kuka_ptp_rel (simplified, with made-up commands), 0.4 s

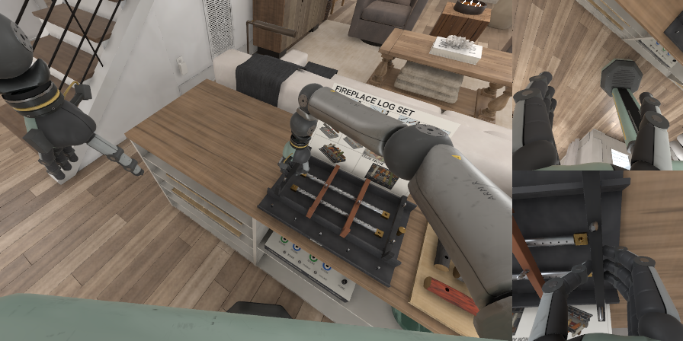R joints 75 8 -88 48 -79 -11 67, 638 -89 73, 2 -1 -100, 48 88 0, 10, tips 0 -14 144, 23 14 146, 0 14 146, -23 14 146. L joints 161 62 -140 131 -84 31 -123, 376 344 382, 0 0 -100, 0 -100 0, 126, tips 0 76 145, 23 -74 147, 0 -74 147, -23 -74 147. Torso joints 747. Base. Camera 130 8 730, 60 5 -80, 8 -100 0

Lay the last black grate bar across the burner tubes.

R: PTP_REL {A1 -0.23, A2 -1.10, A3 -0.42, A4 -2.32, A5 0.20, A6 0.64, A7 -1.09}
R: GRIP(0.0)
